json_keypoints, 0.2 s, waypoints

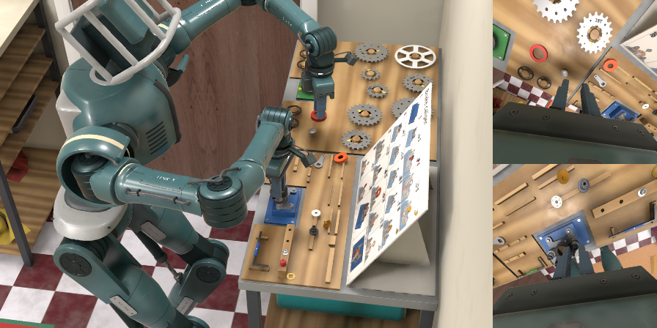R 400 -34 85, 0 0 -100, -21 -98 0, 15. L 466 242 112, -1 -1 -100, 33 -94 0, 24. Base. Camera 630 -1411 1428, -16 73 -67, 98 17 -5
{"right": {"points": [400.2, -34.0, 205.2, 403.9, -16.6, 85.3, 396.5, -50.8, 85.2]}, "left": {"points": [467.4, 242.6, 231.8, 473.6, 221.1, 111.9, 459.1, 262.6, 111.8]}, "base": [0.0, 0.0, 0.000]}

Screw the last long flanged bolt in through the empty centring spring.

{"right": {"points": [401.3, -34.0, 201.2, 399.9, -16.3, 81.3, 402.6, -51.2, 81.2]}, "left": {"points": [467.5, 242.5, 231.8, 473.7, 221.1, 111.9, 459.2, 262.5, 111.7]}}
